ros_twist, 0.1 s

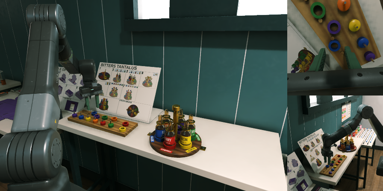R 574 303 64, 0 0 -100, -90 45 0, 42. Base. Camera -147 -441 494, 81 47 -35, 49 -87 -2

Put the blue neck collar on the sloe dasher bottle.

twist: {linear: {x: 0.001, y: 0.006, z: -0.001}, angular: {x: -0.01, y: 0.01, z: 0.09}}
gripper: {position: 0.042}
cmd_vel: {linear: {x: 0.000, y: 0.000}, angular: {z: 0.00}}
